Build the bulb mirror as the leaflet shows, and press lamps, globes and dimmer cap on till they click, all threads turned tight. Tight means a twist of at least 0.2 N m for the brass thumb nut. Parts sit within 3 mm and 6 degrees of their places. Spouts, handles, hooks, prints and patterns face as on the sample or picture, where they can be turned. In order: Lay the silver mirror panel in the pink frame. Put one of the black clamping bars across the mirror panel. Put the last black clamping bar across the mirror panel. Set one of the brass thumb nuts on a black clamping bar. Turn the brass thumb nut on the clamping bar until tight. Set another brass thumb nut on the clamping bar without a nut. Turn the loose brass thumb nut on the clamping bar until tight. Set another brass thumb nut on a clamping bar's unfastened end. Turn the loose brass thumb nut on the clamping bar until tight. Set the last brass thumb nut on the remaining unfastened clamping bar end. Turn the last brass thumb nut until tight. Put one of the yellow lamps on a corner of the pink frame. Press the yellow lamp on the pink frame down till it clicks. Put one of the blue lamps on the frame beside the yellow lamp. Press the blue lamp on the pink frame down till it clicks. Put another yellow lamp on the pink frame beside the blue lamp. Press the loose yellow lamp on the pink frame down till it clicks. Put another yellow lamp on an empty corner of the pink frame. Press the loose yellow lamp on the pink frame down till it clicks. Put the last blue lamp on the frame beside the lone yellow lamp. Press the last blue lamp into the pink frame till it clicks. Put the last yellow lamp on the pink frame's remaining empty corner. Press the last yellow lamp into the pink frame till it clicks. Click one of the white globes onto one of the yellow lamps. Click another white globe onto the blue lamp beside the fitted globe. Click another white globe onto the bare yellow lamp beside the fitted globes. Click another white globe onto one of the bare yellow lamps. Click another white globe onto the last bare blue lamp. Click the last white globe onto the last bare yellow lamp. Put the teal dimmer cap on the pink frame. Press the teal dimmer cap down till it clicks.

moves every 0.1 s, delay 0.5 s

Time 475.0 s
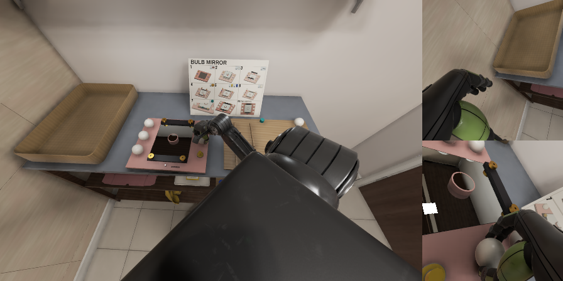C555 R489643355499600502436497576039t514519624i525572625m506574624r490543556l478542551e558624290 L378542261500600501569501428096t515512623i521394624m504394625r487393622l472396602e382531180 E456555

R501500501t504541486i497482495m500482494
Rt501518497i499493499m500492498
R501499501t500499500i500501500m500501500
Rt500498500i500503500m500503500
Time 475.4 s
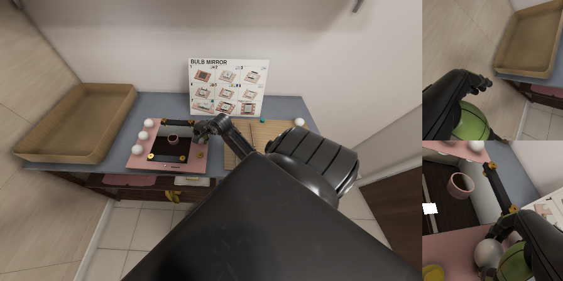C555 R489643354499600502435498576039t515518624i525571625m506573624r490543556l478542551e558624289 L378542261500600500569501428096t515512623i521394624m504394625r487393622l472396602e382531179 E456555

Rt500496499i500505500m500504500
Rt500491499i500511500m500511500r500499502l500498502
Rt500493500i499508501m500507501r500497504l501498503
Rt500497500i499505500r500498506l501498506
Rt500502501r500499503
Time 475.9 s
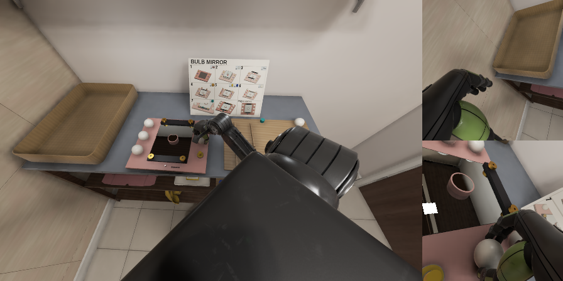C555 R489643354499600502435498576043t515516624i525572625m506574625r490543556l478542551e558624289 L378542261500600500569500428096t515512623i521394624m504394625r487393622l472396602e383531178 E456555

Rr500500502
Rr500500502l500500502
R501495500t500501500l500500502
R501489500r500500502
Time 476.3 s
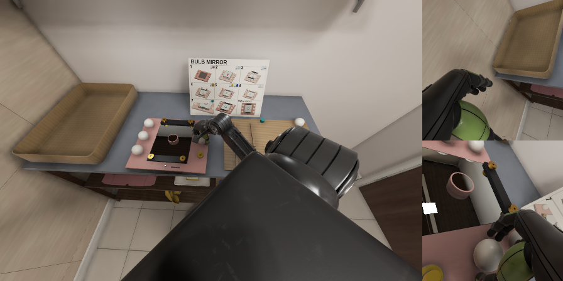C555 R489643354499600502436498576060t515508624i524582625m506583625r490541559l479540554e558624289 L378542261500600500569500428096t515512623i521394624m504394625r487393622l472396602e383531178 E456555

R507482501r500500502
R516477503500501500500t500499500i500502500m500501500r500500502
R529480507l500500501
R541488510499501500500
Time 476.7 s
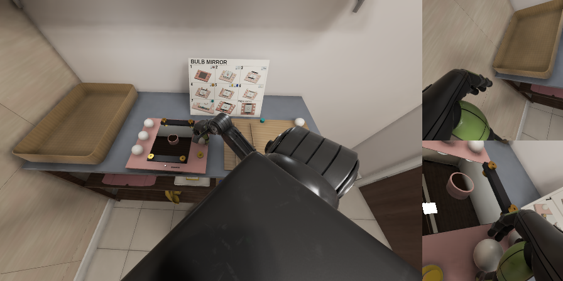C555 R489643354499600502436498576057t515511624i524582625m506583625r490540563l479539558e558624289 L378542261500600500569500428096t515512623i521394624m504394625r487393622l472396602e383531178 E456555

R549493511499502500500
R553495512500502500500
R553495512500502500500e526489488
R552495512e522490489
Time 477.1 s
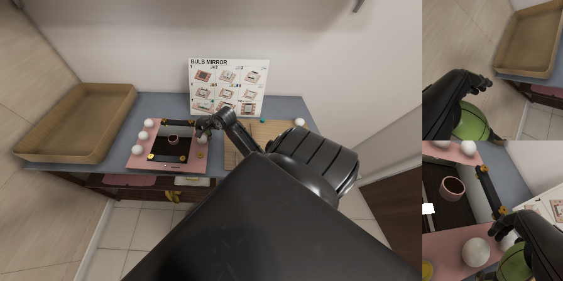C555 R494635355499600502436497577058t515511624i524583625m506583625r490540565l479539559e560623292 L378542261500600500569500428096t515512623i521394624m504394625r487393622l472396602e383531178 E456555

R552496511500502500500
R553496512500502499500
R553496512499502499500
R552496512499502500500
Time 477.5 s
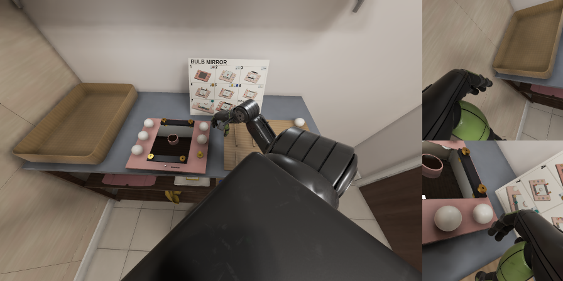C555 R515632360499600502438498578059t515510624i524584625m506583625r490540566l478539560e572618289 L378542261500600500569501428096t515512623i521394624m504394625r487393622l472396602e382531178 E456555

R552497511500502500500
R551498511500502499500
R551500511500502499500
R551502511
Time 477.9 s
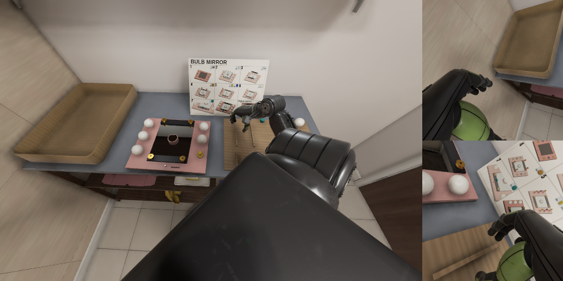C555 R538630366499600501440499580059t515510624i524584625m506583625r490540566l478539560e581613285 L378542261500600500569500428096t515512623i521394624m504394625r487393622l472396602e382531178 E456555

R552504511500502499500e507492505
R551504512
R550504512500502500500
R550504511
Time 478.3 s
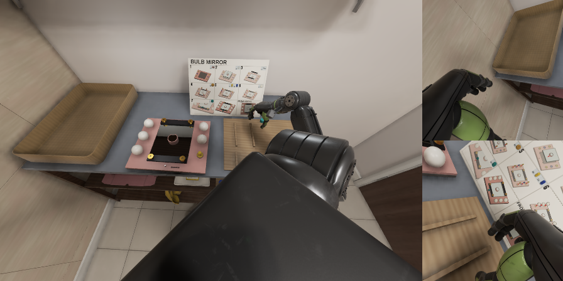C555 R560629371499600500442499581059t515510624i524584625m506583625r490540566l478539560e588608284 L378542261500600500569501428096t515512623i521394624m504394625r487393622l472396602e382531178 E456555

R551504510500502499500
R551504511
R549504511500502499500
R549505511500502499500
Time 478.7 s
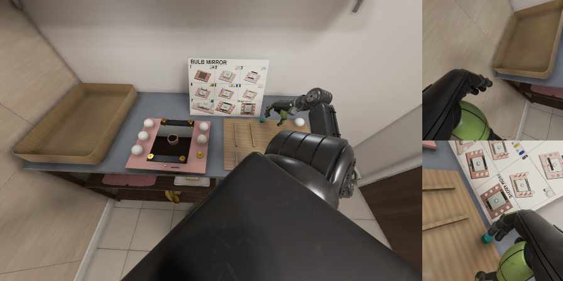C555 R583631376499600500444499583059t515510624i524584625m506583625r490540566l478539560e592604286 L378542261499600500569501428096t515512623i521394624m504394625r487393622l472396602e382531178 E456555

R543506509
R534507506500501499500
R522506504
R511503502500501499500
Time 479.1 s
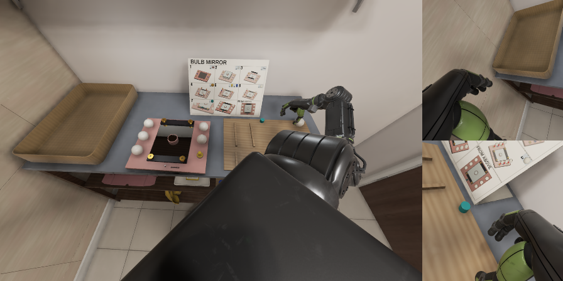C555 R605633382499600500446499584059t515510624i524584625m506583625r490540566l478539560e595598293 L378542261499600500569501428096t515512623i521394624m504394625r487393622l472396602e382531178 E456555

R504501500
hold
hold
hold
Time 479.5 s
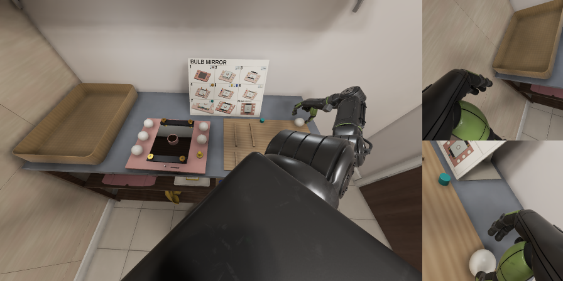C555 R623636385499600500447499585059t515510624i524584625m506583625r490540566l478539560e598589303 L377542261499600500569501428096t515512623i521394624m504394625r487393622l472396602e382531178 E456555

hold
hold
R498498499
hold
hold
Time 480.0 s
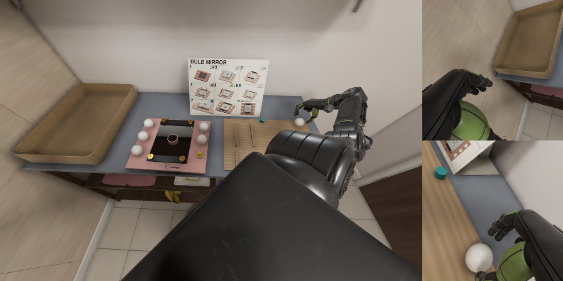C555 R625637386500600500448500585059t515510624i524584625m506583625r490540566l478539560e598587306 L377542261499600500569501428096t515512623i521394624m504394625r487393622l472396602e382531178 E456555

R500503499
R501508499
R500513500
R500515500t500505500i500494500m500495500
R500511499
R499506499500500499500t500505500m500495500
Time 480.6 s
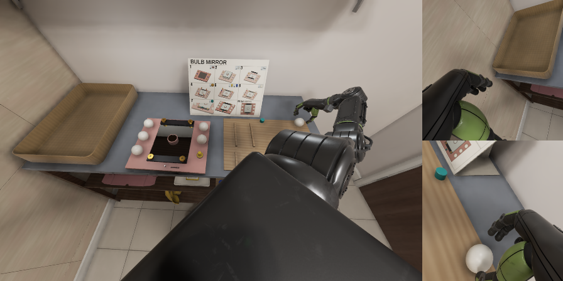C555 R624637386500600500448500585059t515510624i524584625m506583625r490540566l478539560e598587306 L377542261499600500569501428096t515512623i521394624m504394625r487393622l472396602e382531178 E456555

Rt500504500i500495500m500495500
Rt500504500i500495500m500495500
Rt500504500m500495500
Rt500499500i500496500m500499500
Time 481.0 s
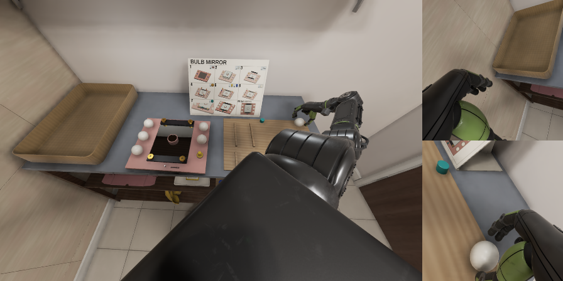C555 R625642386500600500448500585057t515511624i524583625m506583625r490540566l478539560e596587308 L377542261499600500569501428096t515512623i521394624m504394625r487393622l472396602e382531178 E456555

Rt500505499i499499500m500497499l501500499
Rt501514498i499495499m500494498r500500498l501500498
Rt502523496i499492499m500491497r500500497l501500497
Ri499491498m500490497
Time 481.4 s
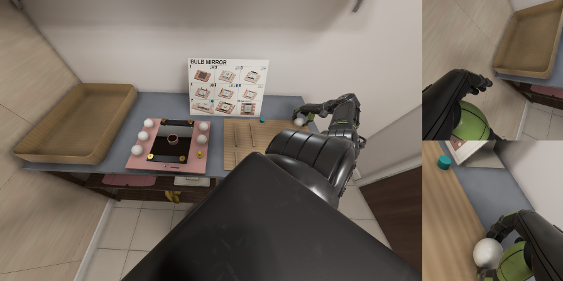C555 R625644386500600500448500585045t515516624i524576625m506576626r490540566l478539560e596588308 L377542261499600500569501428096t515512623i521394624m504394625r487393622l472396602e382531178 E456555

Rt501522495i499489498m500488497r500500497l501500497
Rr500500497
Rl500500498
Rr500500497l500500498
